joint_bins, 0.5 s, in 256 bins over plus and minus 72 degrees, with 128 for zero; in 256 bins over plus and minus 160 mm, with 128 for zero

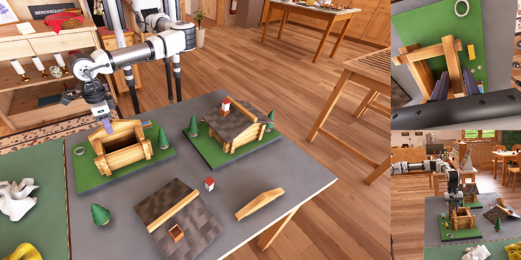R joints -16 92 92 90 88 89 7, 729 -267 923, 0 1 -100, -99 -16 0, 30. Torso joints 663. Base. Camera 1313 -154 1372, -69 26 -67, 35 94 0

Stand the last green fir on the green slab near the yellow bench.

128 131 122 127 125 134 128 71 129 128 128 128
